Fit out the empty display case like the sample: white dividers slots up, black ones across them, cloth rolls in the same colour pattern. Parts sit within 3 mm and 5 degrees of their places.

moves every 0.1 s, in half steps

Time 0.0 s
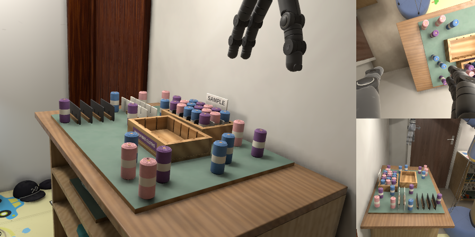C516 R538510393500600501474499597152t500408677i515590678m485590678e508397297

R497500502t500501500i500499500m500499500
R487508507500490500500t500509500i500491500m500491500
R468518513500474500500t500512500i500488500m500488500
R448528520500452500500t500511499i500489499m500489499
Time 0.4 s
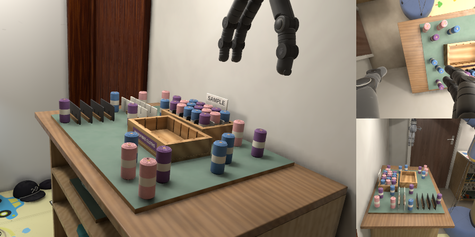C516 R533512394500600501460499592139t500418677i515580679m485580679e508397297

R436536524500428500500t500508499i500490499m500490499e502486462
R431540524500414500500t500507500i500489500m500489500e498480470
R436536524500410500500t500506500i500488500m500488500
R439534521500410500500t500506500i500488500m500488500
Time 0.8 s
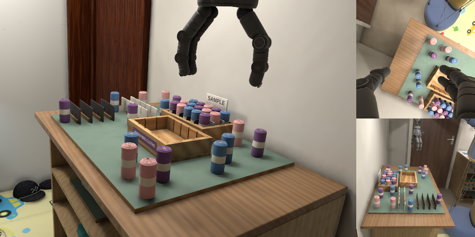C516 R519520399500600501412500548116t500427677i515566678m485566678e505395304

R442532522498410501500t500507500i500488500m500488500e494476475
R442534522498410501500t500508500i500488500m500488500e492474479
R437534523500410500500t500508500i500488500m500488500e493476480
R437536523500416500500t500509500i500488500m500488500e495478479
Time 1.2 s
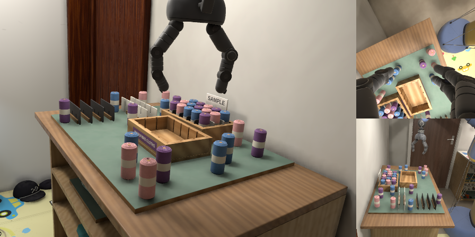C516 R505528404500600500402500480093t500436677i515552678m485552678e500391312

R436536524501422502500t500509500i500488500m500488500e496482483
R446530521501442502500t500510500i500488500m500488500
R462522515500464500500t500510500i500488500m500488500
R479514508500482500500t500510500i500488500m500488500
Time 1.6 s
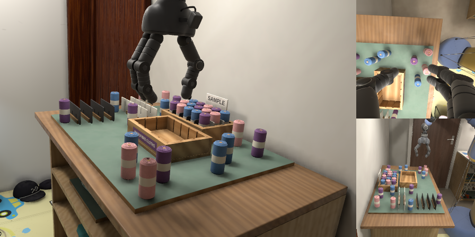C516 R494534408500600500417500444067t500448677i515538678m485538678e496390321

Rt500512500i500488500m500488500
Rt500512500i500488500m500488500
Rt500512500i500488500m500488500
Rt500512500i500489500m500489500
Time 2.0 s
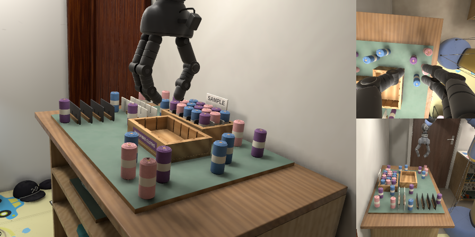C516 R494534408500600500417500444038t500463677i515523678m485523678e496390321

Rt500512500i500495500m500495500
R500502503t500513500i500496500m500496500
R499502506t500513500
Rt500503499i500495499m500495499
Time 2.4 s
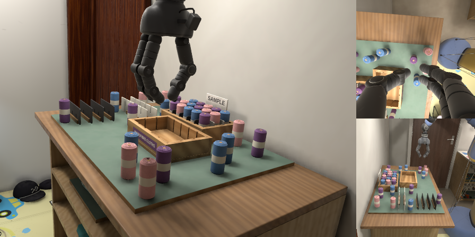C516 R494534408500600500417500444018t500478677i515518678m485518678e496391321

R500502503t500510496i500490497m500490497
Rt500504499i500498499m500498499
Rt500510497i500495498m500495498
Rt500498502i500505502m500505502
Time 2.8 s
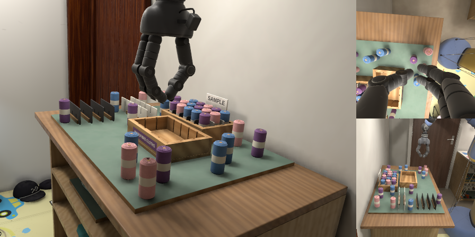C516 R494534408500600500417500444005t500485674i515512676m485512676e496391321

Rt500497502 B500505500
B500513500
B500520500
Ri500501500m500501500 B501528500
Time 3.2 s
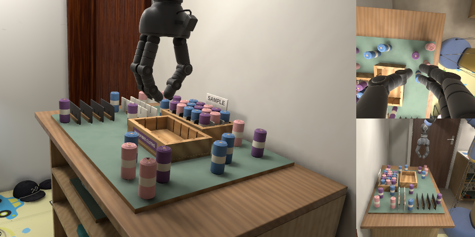C516 R492535415500600500417500444013t500481676i515517678m485517678e494391327

B501536500
B501542500
B501548500
B501554500
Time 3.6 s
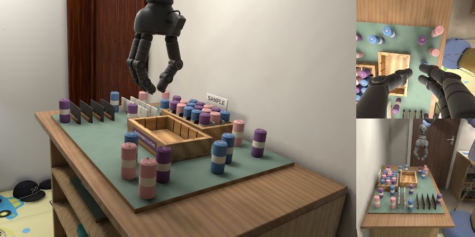C516 R487534434500600500417500444014t500481677i515517678m485517678e490390343

B501560500
B501564500
B501566501
B502568501
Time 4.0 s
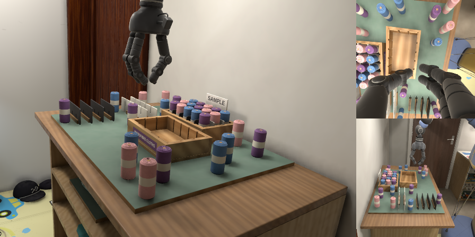C516 R481536465499600499418499442014t500481677i515517678m485517678e483390370

B503573495
B505575494
B501568501
B498565506
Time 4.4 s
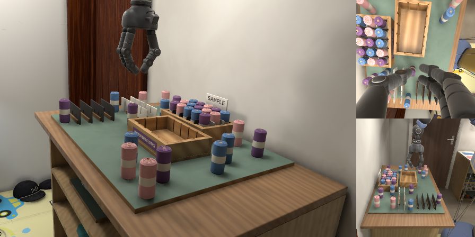C516 R469532493502600500418501443014t500481677i515517678m485517678e477387395

B497566503
B500558501
B502552500
B503546500
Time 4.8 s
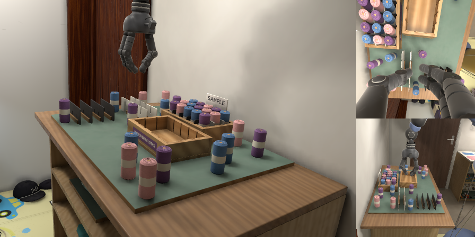C516 R467535517499600500417499444014t500481677i515517678m485517678e471390420

B502541500
B501536500
B500529500
B500521500
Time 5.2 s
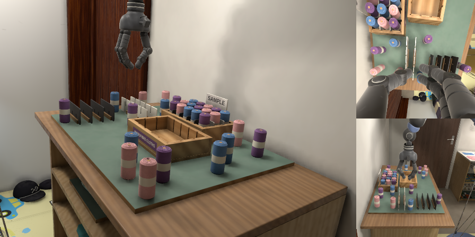C516 R462534532500600500417500444014t500481677i515517678m485517678e467389436

B500513500
hold
hold
hold
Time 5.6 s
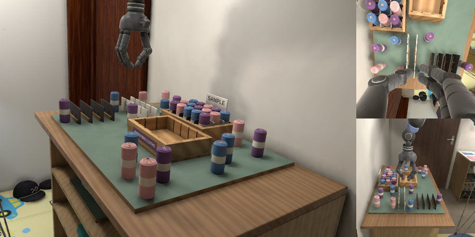C516 R462534533500600500417500444014t500481677i515517678m485517678e466389440

hold
hold
hold
R501512494
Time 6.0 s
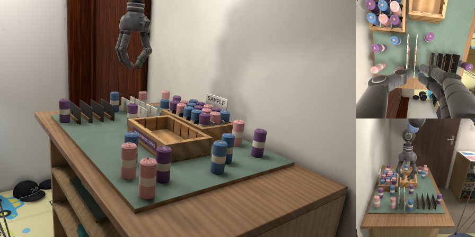C516 R462534533500600500417500443014t500481677i515517678m485517678e466389440

R505524487500502500500
R505542489
R502558496
R500566500
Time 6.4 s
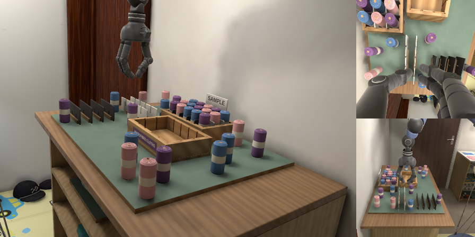C516 R463545531500600500417500444014t500481677i515517678m485517678e469395440

R498564501e509536520
R496560501
R494554499
R497544500
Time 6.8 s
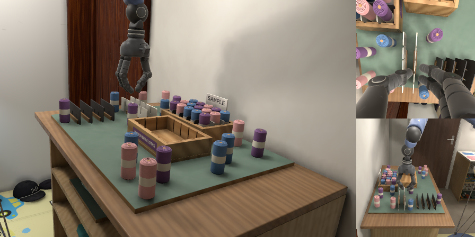C516 R463557531500600500417500444014t500481677i515517678m485517678e472404444

R498530501
R498516501
hold
hold
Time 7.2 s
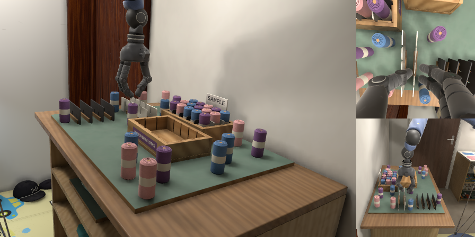C516 R463560531500600500417500444014t500481677i515517678m485517678e473407445

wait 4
R497500500
hold
hold
hold
R498514504
R501528504497498500500
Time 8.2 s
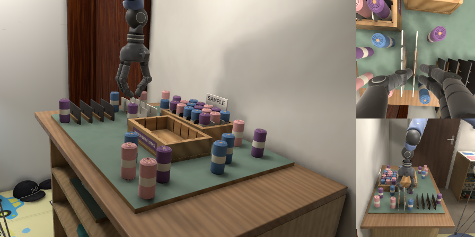C516 R463561531500600500417500444014t500481677i515517678m485517678e473408445

R501534504
R498530504
R497526502e502512506
R497522500e502510506
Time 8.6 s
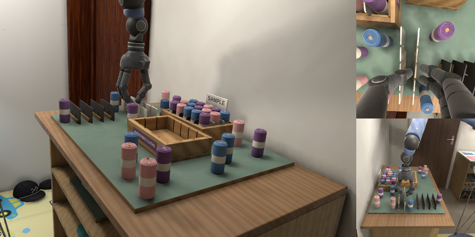C516 R464568532500600499417499443014t500481677i515517678m485517678e473412448

R497518500e502508503
R500512500
hold
hold
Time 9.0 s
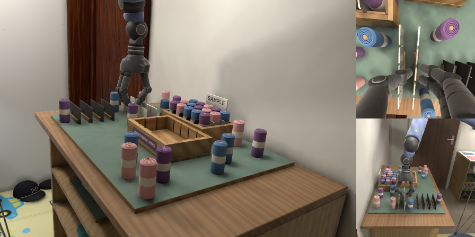C516 R464570532500600499417499444014t500481677i515517678m485517678e474414449

hold
Rt500505500i500495500m500495500
hold
Rt500505500i500495500m500495500
Rt500505500i500495500m500495500
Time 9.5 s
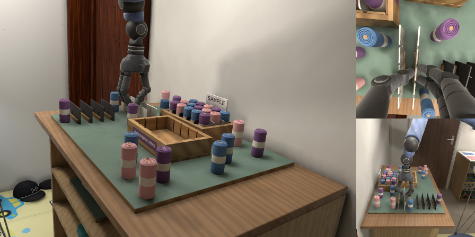C516 R464570532500600499417499444004t500486677i515513678m485513678e474414449

Rt500505500i500495500m500495500
Rt500505500i500495500m500495500
R498492501t500506497i500495498m500495498
R498476501502500499500t500513493i500489495m500490495
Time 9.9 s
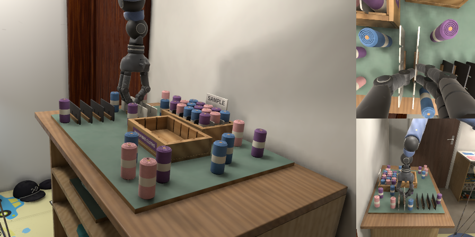C516 R464569532500600499417500444000t500489677i515510679m485510679e473413449

R500454497503500500500t500519489i500485492m500485492
R504438488
R515434472t500519491i500484493m500485493e496446453
R528442450500502503500e500448438
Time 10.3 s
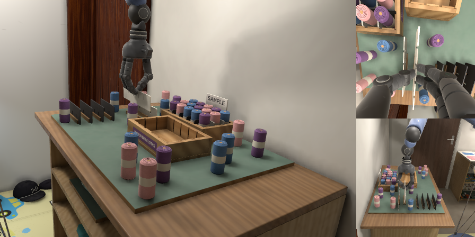C516 R467555527500600500417500444000t500490676i515509678m485509678e473404441

R537456432
R545472422500502503500
R548486419500502503500
R550494415500502503500e526504405
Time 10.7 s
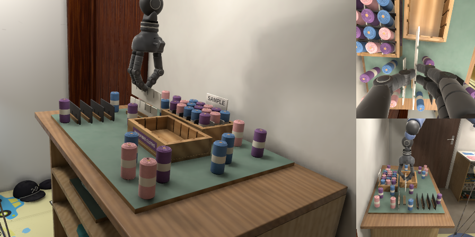C516 R477549509498600501416499445000t500490676i515509678m485509678e476398422

R549498416500502503500e530518400
R549498416500502503500e524518402
R549498416500500503500e523528398
R549496416500500503500e517524402
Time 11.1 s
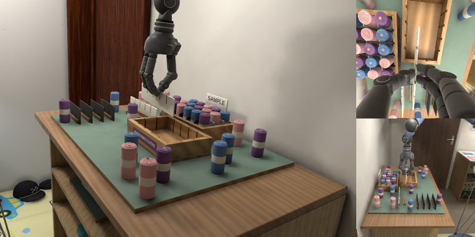C516 R489549490495600502416497446000t500490676i515509678m485509678e482403399

R547498418e508514411
R543500423498502501500e509528413
R539502431e508530421
R536506437e502514440
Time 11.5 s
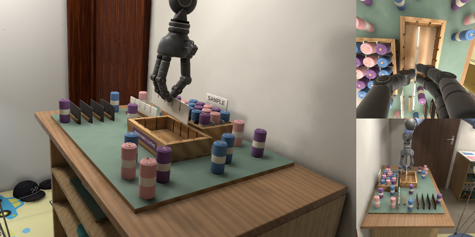C516 R499549472494600502416496447000t500490676i515509678m485509678e484408379

R526512454e499508461
R514518478e505522477
R504516492
hold
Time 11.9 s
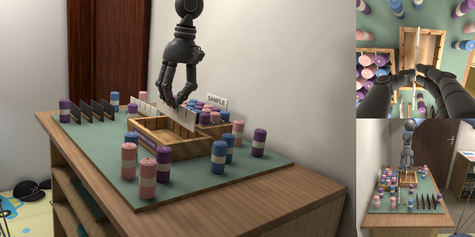C516 R502552467494600501416496447000t500490676i515509678m485509678e485412373

hold
R497500502
hold
hold
R501506502500500503500
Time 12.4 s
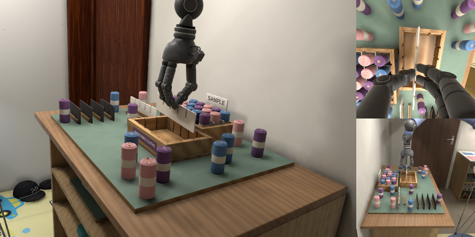C516 R502552467494600501416496447000t500490676i515509678m485509678e485412374

R503512500496500505500
R502514499
R498512501
hold
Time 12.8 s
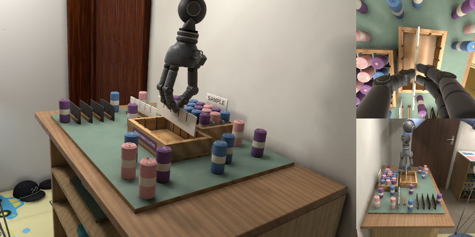C516 R503555467492600499416493447000t500490676i515509678m485509678e486414375

hold
R498500501
hold
hold
hold
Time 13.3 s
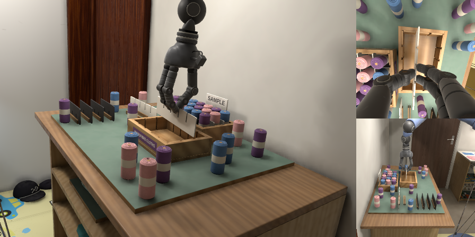C516 R503555467492600499416493447000t500490676i515509678m485509678e486414376

R498506501
R498510501
R499512498
R500512497
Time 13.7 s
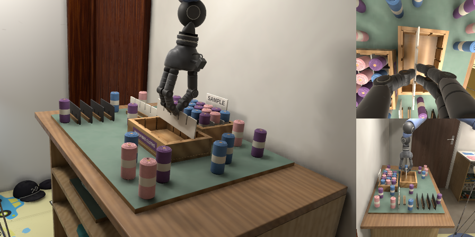C516 R503557467492600499416493447000t500490676i515509678m485509678e486415376

R499512498497502500500
R497512502496500498500
R496518505496500498500
R493526505496500498500e509526509
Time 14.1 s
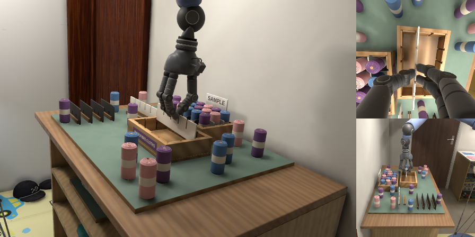C516 R503561467493600497415492447000t500490676i515509678m485509678e487417378

R495534503496500498500e513546501
R497536502498500497500e512544499
R498530501
R497518502
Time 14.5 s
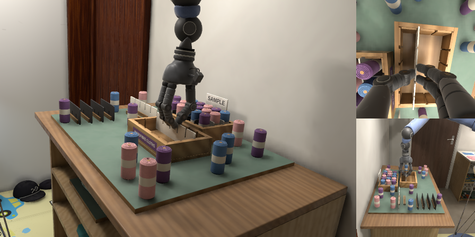C516 R503567467494600495415492447000t500490676i515509678m485509678e489426379

R497510502
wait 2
Rt500514493i500487494m500489495
Rt500505498i500496498m500496498
Rt500499500i500501500m500501500
Rt500498500i500502500m500502500
Rt500497500i500503500m500503500
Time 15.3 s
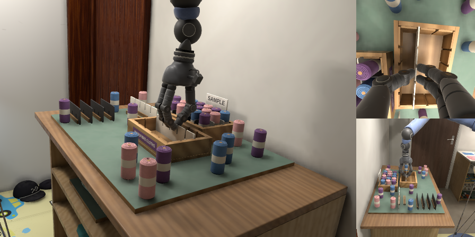C516 R503568467494600495415493447001t500488676i515511678m485511678e490426379

Rt500496500i500504500m500504500
Rt500493500i500506500m500506500
Rt500495500
Ri500503500m500503500
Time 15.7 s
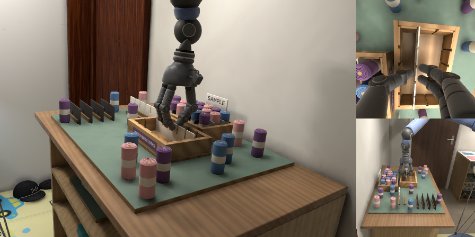C516 R503568467494600495415493447012t500482676i515517678m485517678e490426379

hold
hold
hold
hold
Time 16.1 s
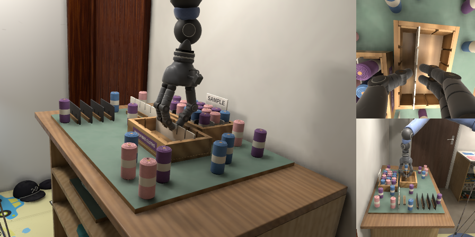C516 R503568467494600496415493447014t500481676i515518678m485518678e490426379

hold
R497480502
R494460509
R482460537
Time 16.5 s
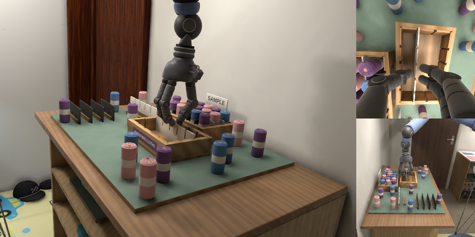C516 R503564468494600496415493447014t500481676i515518678m485518678e489424379

R467470568500498500500e498480553
R459480588500498497500e499488572
R457488595e500498573
R455494596502498499500e498500577
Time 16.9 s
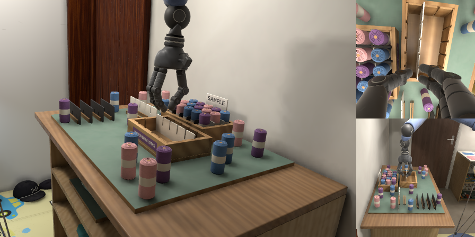C516 R495559485495600496416494447014t500481676i515518678m485518678e489422393

R458494596503498498500e496498577
R456494593502498496500
R454494594502498496500
R457496595503498498500
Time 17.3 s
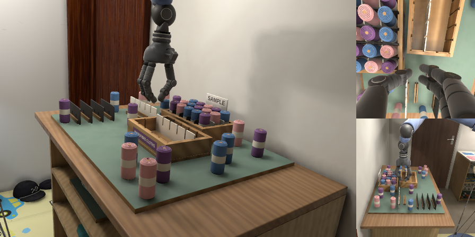C516 R485557507498600497416497445014t500481676i515518678m485518678e487422412

R457496595503498498500e486502576
R456498593502498496500e482500582
R458498589502498496500e481506577
R462504578e481508567
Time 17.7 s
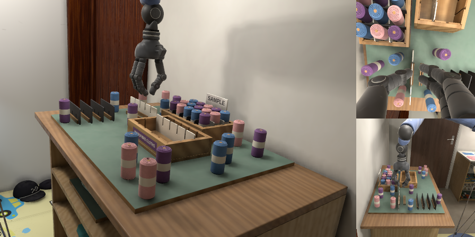C516 R476556527500600499417499444014t500481676i515518678m485518678e484423430

R470510565e483510559
R482518540
R490524517
R496516505
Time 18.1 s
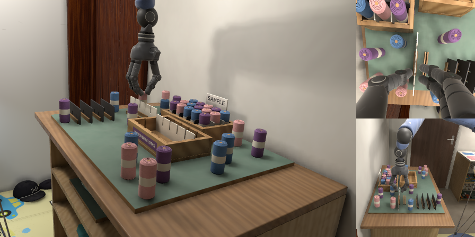C516 R472560537500600499417499444014t500481676i515518678m485518678e481427440

hold
hold
hold
hold
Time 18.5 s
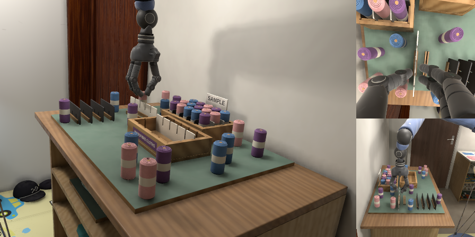C516 R472560537500600499417499444014t500481676i515518678m485518678e481427440

R497516500
R497528500502500499500
R497532500
R498530501
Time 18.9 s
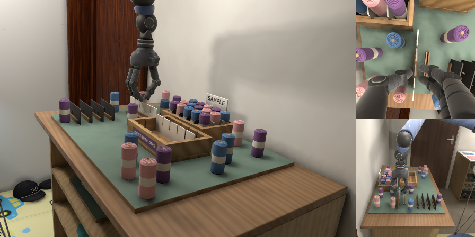C516 R472565537500600500417500444014t500481676i515518678m485518678e482430440

R497528502
R496524501
R497516500
R498510501
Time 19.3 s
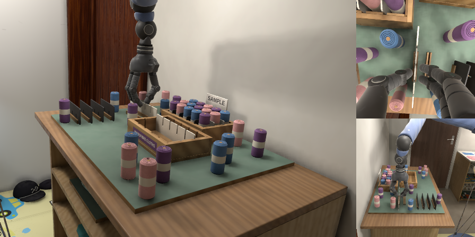C516 R472570537500600500417500444014t500481676i515518678m485518678e482434441

hold
hold
hold
Rt500504500i500494500m500495500
hold
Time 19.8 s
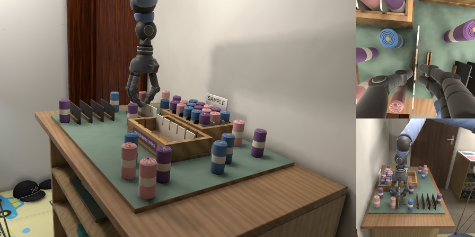C516 R472570537500600500417500444010t500483676i515515678m485516678e482434441

Rt500504501i500494500m500495500
Rt500504501i500494500m500495500
Rt500505500i500494500m500495500
Rt500506500m500495500
